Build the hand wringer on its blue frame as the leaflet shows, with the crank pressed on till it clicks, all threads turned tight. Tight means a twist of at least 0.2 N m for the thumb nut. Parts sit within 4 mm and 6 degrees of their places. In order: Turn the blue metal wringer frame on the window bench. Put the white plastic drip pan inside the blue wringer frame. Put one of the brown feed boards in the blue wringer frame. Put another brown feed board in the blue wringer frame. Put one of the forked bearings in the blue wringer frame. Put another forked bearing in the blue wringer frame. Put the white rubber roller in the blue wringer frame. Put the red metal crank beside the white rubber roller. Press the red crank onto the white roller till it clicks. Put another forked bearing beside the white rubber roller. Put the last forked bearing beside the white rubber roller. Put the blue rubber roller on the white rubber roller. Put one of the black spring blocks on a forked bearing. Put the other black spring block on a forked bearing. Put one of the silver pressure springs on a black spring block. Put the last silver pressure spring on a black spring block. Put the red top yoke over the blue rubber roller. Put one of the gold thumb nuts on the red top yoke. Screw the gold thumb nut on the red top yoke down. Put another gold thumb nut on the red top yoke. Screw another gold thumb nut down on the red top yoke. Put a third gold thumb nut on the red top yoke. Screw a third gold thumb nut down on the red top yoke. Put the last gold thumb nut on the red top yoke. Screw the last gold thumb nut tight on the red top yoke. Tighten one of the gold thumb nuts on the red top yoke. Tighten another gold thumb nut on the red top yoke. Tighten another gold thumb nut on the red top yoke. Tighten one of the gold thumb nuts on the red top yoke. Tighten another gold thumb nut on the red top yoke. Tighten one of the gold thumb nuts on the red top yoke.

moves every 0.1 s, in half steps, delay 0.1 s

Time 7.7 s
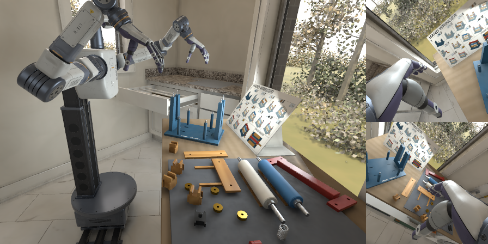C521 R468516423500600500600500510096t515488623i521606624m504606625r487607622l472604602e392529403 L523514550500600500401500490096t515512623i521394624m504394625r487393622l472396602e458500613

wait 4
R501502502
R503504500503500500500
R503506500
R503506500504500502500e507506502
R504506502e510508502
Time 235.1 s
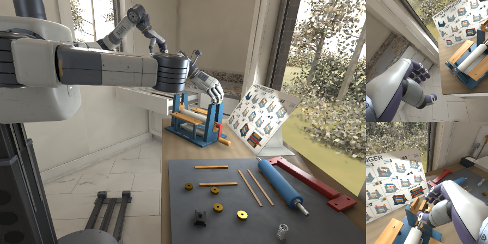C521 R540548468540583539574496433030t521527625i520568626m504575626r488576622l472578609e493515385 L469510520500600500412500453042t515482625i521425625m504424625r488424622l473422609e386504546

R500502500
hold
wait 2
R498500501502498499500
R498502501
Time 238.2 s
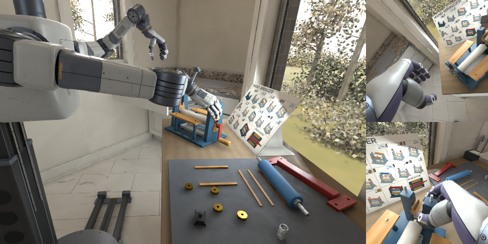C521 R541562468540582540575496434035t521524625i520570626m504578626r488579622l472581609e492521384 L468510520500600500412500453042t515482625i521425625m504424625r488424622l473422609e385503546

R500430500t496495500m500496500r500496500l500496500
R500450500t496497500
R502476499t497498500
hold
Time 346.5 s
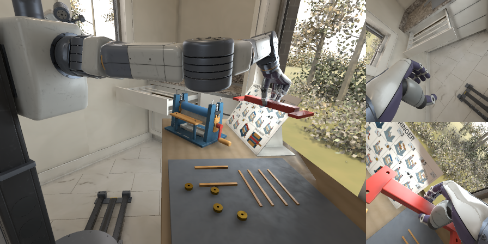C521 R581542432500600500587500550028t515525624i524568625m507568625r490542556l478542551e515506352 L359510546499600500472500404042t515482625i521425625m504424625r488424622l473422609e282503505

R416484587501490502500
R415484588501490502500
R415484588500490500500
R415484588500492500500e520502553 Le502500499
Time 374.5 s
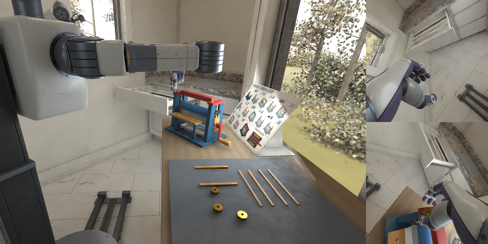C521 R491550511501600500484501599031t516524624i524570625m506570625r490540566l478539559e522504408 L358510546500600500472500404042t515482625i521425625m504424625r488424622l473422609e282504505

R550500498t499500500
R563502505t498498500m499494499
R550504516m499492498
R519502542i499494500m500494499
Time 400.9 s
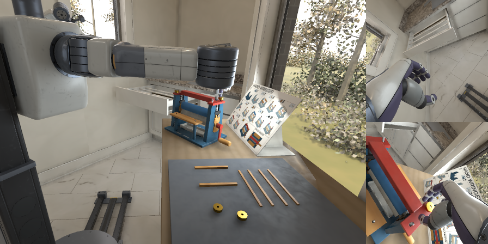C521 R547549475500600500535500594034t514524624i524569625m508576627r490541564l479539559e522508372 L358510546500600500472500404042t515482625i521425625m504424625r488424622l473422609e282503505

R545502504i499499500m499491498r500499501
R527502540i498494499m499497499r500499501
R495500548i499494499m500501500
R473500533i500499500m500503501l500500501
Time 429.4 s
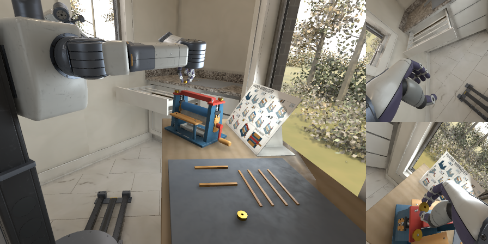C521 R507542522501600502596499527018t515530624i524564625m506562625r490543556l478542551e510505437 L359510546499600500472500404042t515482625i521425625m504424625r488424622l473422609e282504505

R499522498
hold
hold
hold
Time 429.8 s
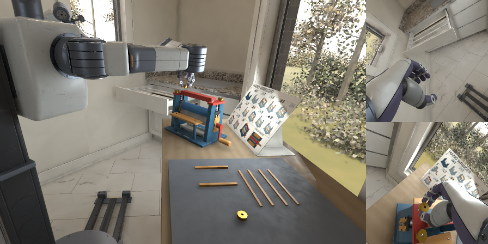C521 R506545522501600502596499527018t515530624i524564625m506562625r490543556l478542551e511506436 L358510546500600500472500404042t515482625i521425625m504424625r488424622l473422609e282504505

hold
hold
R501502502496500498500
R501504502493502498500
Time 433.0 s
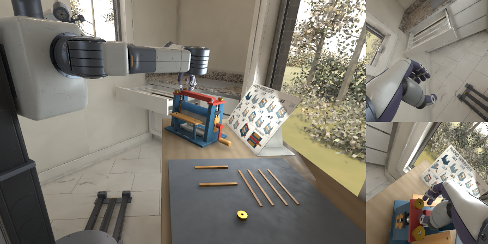C521 R511549520500600500596499528030t515524624i524570625m506568625r490540565l479539559e512508434 L358510546500600500472500404042t515482625i521425625m504424625r488424622l473422609e282504505

R492500540
R487500541t506503500i500501500m500501500
R467500529t508507500
R449502511t508509500e487498521
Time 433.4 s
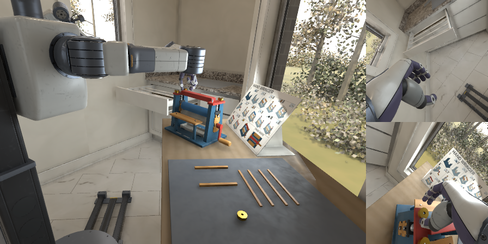C521 R509549526500600500596500528037t513518625i524569625m506570625r490540565l479539559e508508440 L358510545500600500472500404042t515482625i521425625m504424625r488424622l473422609e282504505

R462502482t503505500e501496494
R493500459t499500500r500500501
R511498441
R516500440m499494498
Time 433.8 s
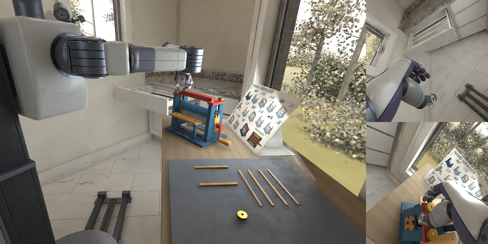C521 R504550524501600500596499528033t517525624i524570625m507576627r490540566l479539559e510508437 L358510546500600500472500404042t515482625i521425625m504424625r488424622l473422609e282504505

R531500472m499493498
R548502508i498493499m500498500
R535500533
R509502539i500499500m500501501
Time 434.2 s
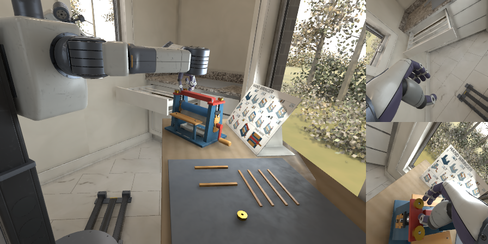C521 R510550520501600500596499528030t516524624i523570625m506569625r490540566l479539559e512508434 L358510546500600500472500404042t515482625i521425625m504424625r488424622l473422609e282504505

R492500540m500501500
R487500541
R467500529t508507500i500501500e481496531
R449502511t507510499e487496519
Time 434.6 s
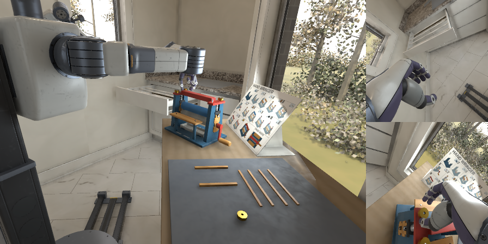C521 R509550526500600500596500528037t512518625i524569625m506570625r490540566l479539559e508508440 L358510545500600500472500404042t515482625i521425625m504424625r488424622l473422609e282504505

R461502481t503505499e505498493
R491500458t499500500e520500471
R513498443
R517500442m499493498
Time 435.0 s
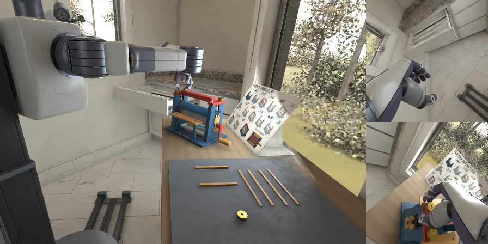C521 R504550523501600500596499528033t516525624i524570625m507576627r490540566l479539559e510508437 L358510546500600500472500404042t515482625i521425625m504424625r488424622l473422609e282504505

R531500472i499497500m499493498
R548500508i499493499m500498500
R535500533
R509502539i500499500m500501501
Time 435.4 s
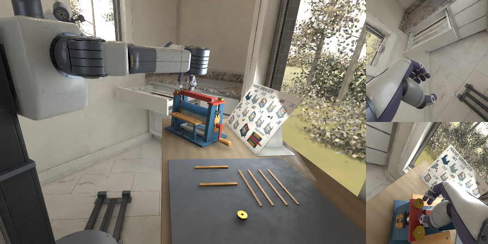C521 R511549520501600500596499528030t515524624i524569625m506569625r490540566l479539559e512508434 L358510546500600500472500404042t515482625i521425625m504424625r488424622l473422609e282504505

R492502540m500501500
R487500541t506503500i500501500
R467502529t509507500
R448502512t508510499e487498519
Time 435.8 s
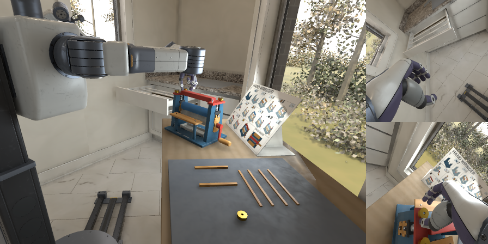C521 R509550526500600500596500528037t512518625i524569625m506570625r490540566l479539559e508508440 L358510545500600500472500404042t515482625i521425625m504424625r488424622l473422609e282504505

R461502481t503505499e505496496
R491498458t499500500
R514498442
R516500440t498498500m499493498
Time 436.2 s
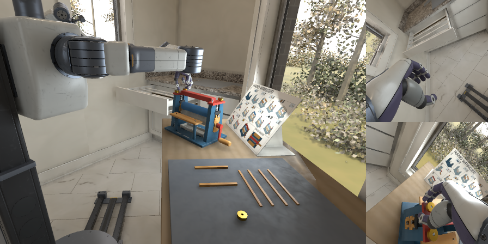C521 R504550524501600500596499528033t517525624i524570625m507576627r490540566l479539559e510508437 L358510546500600500472500404042t515482625i521425625m504424625r488424622l473422609e282504505

R531500472m499493498
R546500509i499493500m500498500
R535500533i499496500m500500501
R509502539i500499500m500501501
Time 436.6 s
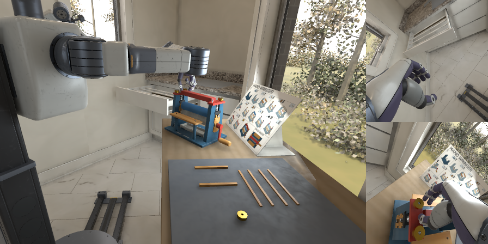C521 R510550520500600500596499528031t515523624i524570626m506569625r490540566l479539559e512508434 L358510546500600500472500404042t515482625i521425625m504424625r488424622l473422609e282504505

R492502540
R489500540t505504500i500501500
R467500529t507508500e482496528
R448502509t506510500e487494519
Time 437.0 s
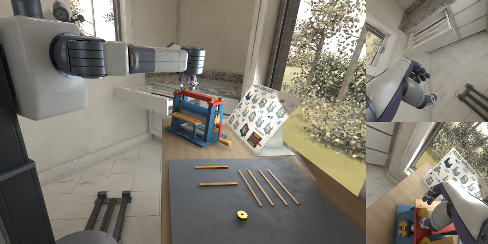C521 R509550526500600500596500528037t513518625i524569625m506569626r490540566l479539559e508508440 L358510546500600500472500404042t515482625i521425625m504424625r488424622l473422609e282504505

R459502482
R493500459t499500500
R513500443
R517502439m499493498
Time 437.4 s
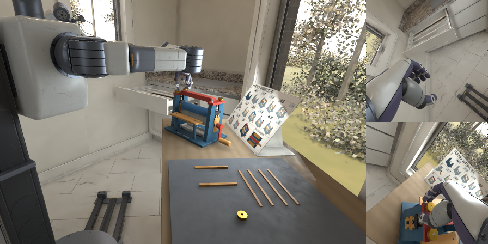C521 R504550524501600500596499528032t516526624i524570625m507576627r490540566l479539559e510508437 L358510546500600500472500404042t515482625i521425625m504424625r488424622l473422609e282504505

R533500471m499493498
R548500508t500499500i499493499m500498499
R535498533
R507502541i500499500m500501500
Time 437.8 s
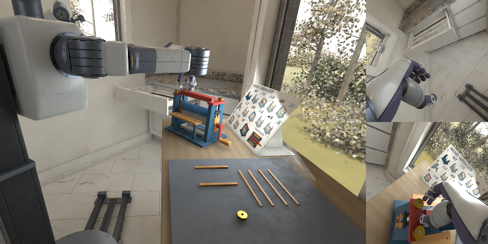C521 R511550520500600500596499528030t515524624i524570625m506569625r490540566l479539559e512508434 L358510545500600500472500404042t515482625i521425625m504424625r488424622l473422609e282504505

R492502540
R487500541t505504500
R467500529t508507500e480496529
R448502509t507510499e487494519
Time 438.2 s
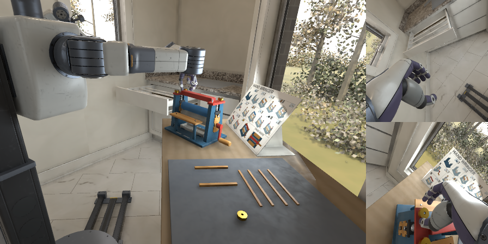C521 R509550526500600500596500528037t512518625i524569626m506569625r490540566l479539559e508508440 L358510546500600500472500404042t515482625i521425625m504424625r488424622l473422609e282504505

R461502481t503505499
R494498458t499500500
R513498443
R516500440m499493499
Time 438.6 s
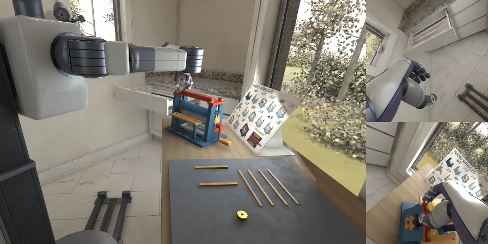C521 R504550524501600500596499528032t516525624i524569626m507576626r490540566l479539559e510508437 L358510546500600500472500404042t515482625i521425625m504424625r488424622l473422609e282504505

R531502472m499493498
R548500508m500498500
R535500533i499496499m500501500
R509502539i500499500
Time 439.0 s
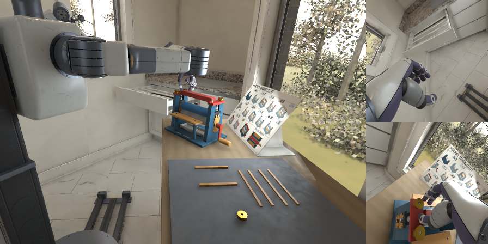C521 R511550520500600500596499528030t515524624i524570626m506569625r490540566l479539559e512508434 L358510546500600500472500404042t515482625i521425625m504424625r488424622l473422609e282504505

R492502540
R489500540i500501500
R467500529t508507500e481494531
R449502511t507510499e485494520
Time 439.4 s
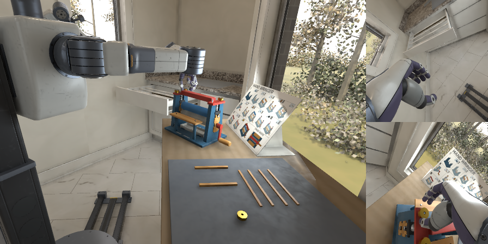C521 R509550526500600500596500528037t512517625i524569625m506570625r490540566l479539559e508508440 L358510546500600500472500404042t515482625i521425625m504424625r488424622l473422609e282504505

R459502482
R491500458t500501500
R513498443t498498500
R512500439m499493499
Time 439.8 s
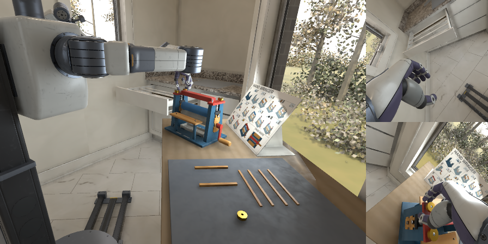C521 R504550524501600500596499528032t517526624i524570625m507576626r490540566l479539559e510508437 L358510546500600500472500404042t515482625i521425625m504424625r488424622l473422609e282504505

R504500455m499493499
Ri499493499m500498499
Ri499492499m500501500
Ri500494499m500501500
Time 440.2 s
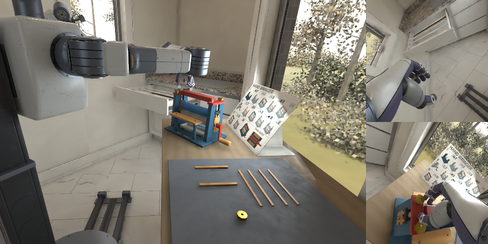C521 R505550517501600501596499528030t517526624i524573626m506569625r490540566l479539559e513508432 L359510546500600500472500404042t515482625i521425625m504424625r488424622l473422609e282504505

Rt497497501i500494499
Rt497497501i500494499
R511502507t496497501i500494499
R536502522t496496500
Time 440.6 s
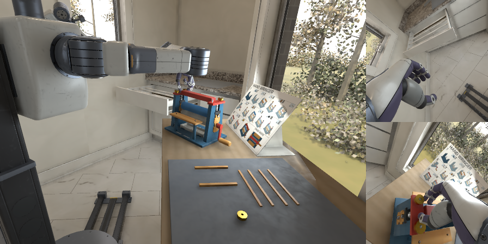C521 R506550517501600500596499527030t517525624i524571625m506570625r490540566l479539559e513508433 L359510546499600500472500404042t515482625i521425625m504424625r488424622l473422609e282504505

R542500535i500495499
R523500541t501500500i500499500
R499500540i500503501
R492500540t504504500i500504501
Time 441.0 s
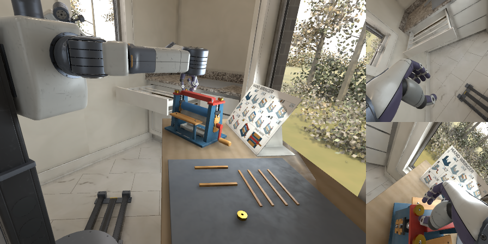C521 R511550522500600500596500528034t511519625i524565625m506570625r490540566l479539559e510509437 L359510546499600500472500404042t515482625i521425625m504424625r488424622l473422609e282504505

R480500535t506507499e480494529
R454502520t507510499i500502500e482494525
R451502494t505510499
R478500467t500502500
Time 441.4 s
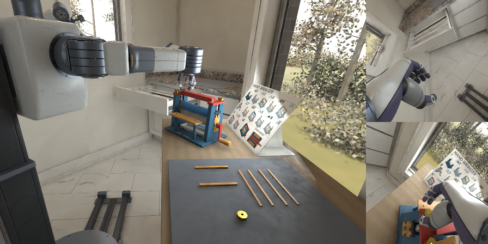C521 R505551528500600500596500528030t516525624i524569625m506570625r490540566l479539559e507508441 L358510546499600500472500404042t515482625i521425625m504424625r488424622l473422609e282504505

R508498450t499499500
R516500438t498497500
R523500455m499493498
R541500490i499495499m500496499
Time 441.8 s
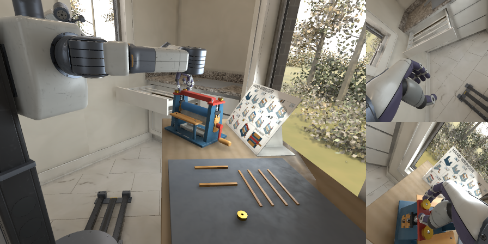C521 R505550519501600501596499528034t516524624i525576626m506571625r490540566l479539559e512509434 L359510546500600500472500404042t515482625i521425625m504424625r488424622l473422609e282504505

R542500523i499494499m500499500
R522500539i500498500
R497502541m500501500
R493500542i500501500m500501500
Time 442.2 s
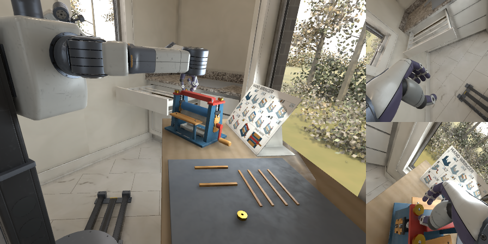C521 R511550522500600500596500528034t510520624i524569625m506569625r490540566l479539559e511509436 L358510546500600500472500404042t515482625i521425625m504424625r488424622l473422609e282504505

R480500535t507505500e480492532
R455502521t508509500
R451502497t506510499
R476500468t501502500
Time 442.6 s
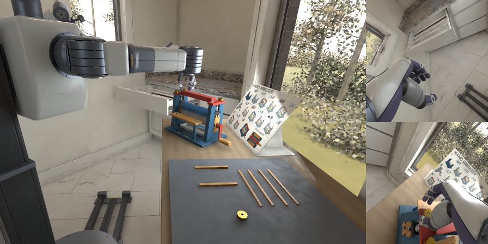C521 R505551528500600500596500528031t516524624i524570625m506570625r490540566l479539559e507508441 L358510546499600500472500404042t515482625i521425625m504424625r488424622l473422609e282504505

R505498449t498499500
R515500436m499495499
R523500455m499492498
R542500491i499494499m500495499
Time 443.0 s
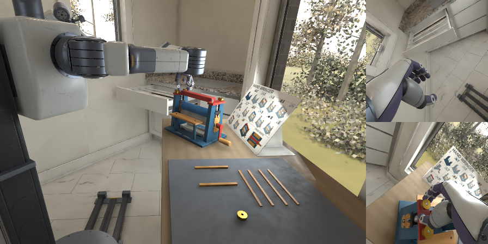C521 R505550519501600501596499528034t515524624i525576626m506571625r490540566l479539559e512509434 L359510546500600500472500404042t515482625i521425625m504424625r488424622l473422609e282504505

R543498524i499493499m500499500
R520500538i500498500m500501501
R499502540e481492531
R493500542i500501500
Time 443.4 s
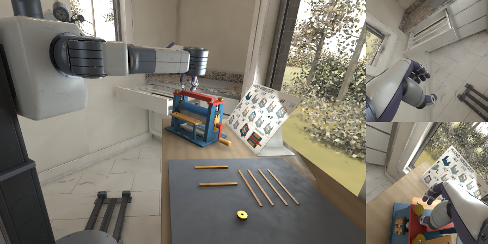C521 R511550522500600500596500528033t510521624i524569625m506569625r490540566l479539559e511509436 L358510546500600500472500404042t515482625i521425625m504424625r488424622l473422609e282504505

R480500535t507505500i500501500
R452502521t509510500
R451502497t506510499
R477500469t501502500
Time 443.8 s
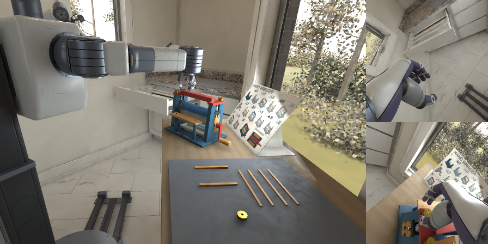C521 R505551527500600500596500528030t516524625i524570625m506569626r490540566l479539559e507508441 L358510546500600500472500404042t515482625i521425625m504424625r488424622l473422609e282504505

R508498450t498499500
R515500436m499496498
R522500454m499493498
R542500491i499495500e512492483
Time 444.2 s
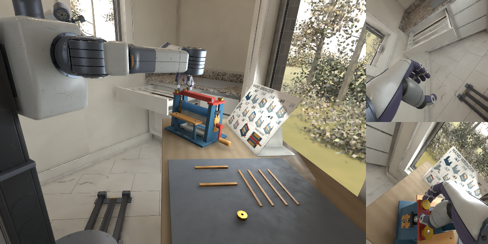C521 R505550519501600501596499528034t515525624i525576626m506571625r490540566l479539559e512509434 L359510546500600500472500404042t515482625i521425625m504424625r488424622l473422609e282504505

R543500524i499493499m500499500
R522500539i500498500m500501500
R496502539
R492500540i500501500
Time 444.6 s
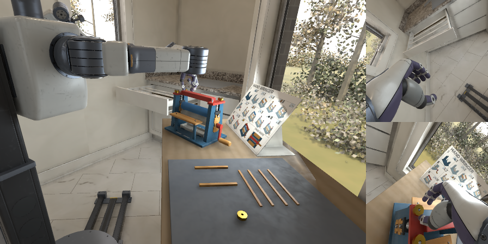C521 R511550522500600500596500528033t510521624i524569625m506569625r490540566l479539559e511508436 L358510546500600500472500404042t515482625i521425625m504424625r488424622l473422609e282504505

R480500535t508505500
R454500522t509509499
R451502497t506509499
R477500469t500502500
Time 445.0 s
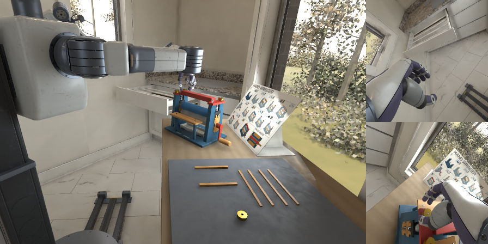C521 R505550528500600500596500528030t517524624i524570625m506570625r490540566l479539559e507508441 L358510546499600500472500404042t515482625i521425625m504424625r488424622l473422609e282504505

R508498450t498499500
R515500436
R522500454m499493499
R541500490e513492481
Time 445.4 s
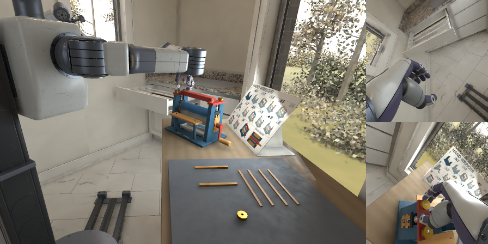C521 R505550519501600501596499528034t515524624i525576626m506571625r490540566l479539559e512509434 L359510546500600500472500404042t515482625i521425625m504424625r488424622l473422609e282504505

R543500524i499494499m500499500
R522500539m500501500
R497502541i499500500
R493500542i500501500
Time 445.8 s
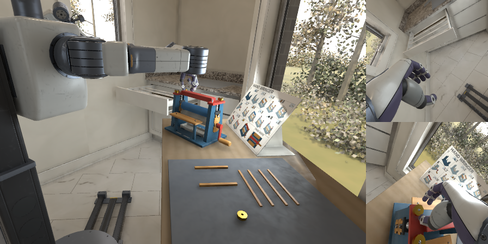C521 R511550522500600500596500528033t510521624i524569625m506570625r490540566l479539559e511508436 L358510546500600500472500404042t515482625i521425625m504424625r488424622l473422609e282504505

R480500535t507505500
R452502521t509509500
R451502497t506510499
R477500469t501503500
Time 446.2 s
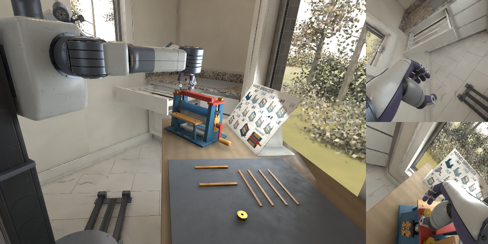C521 R505551527500600500596500528031t516524624i524570625m506570625r490540566l479539559e507508441 L358510546499600500472500404042t515482625i521425625m504424625r488424622l473422609e282504505

R508498450t498499500
R515500436m499495499
R522500454m499493498
R542500489i498494500m500496499e513492479
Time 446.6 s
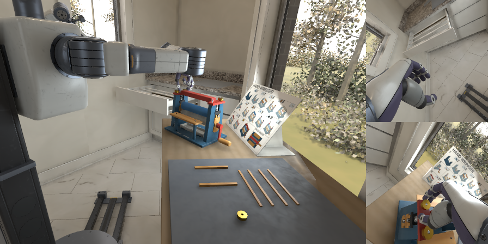C521 R505550519501600501596499528034t515524624i525576626m506571625r490540566l479539559e512509434 L359510546500600500472500404042t515482625i521425625m504424625r488424622l473422609e282504505

R543498524i499493500m500499500e497492505
R522498539i500498500m500501500
R497502541
R493500542i500501500m500501500
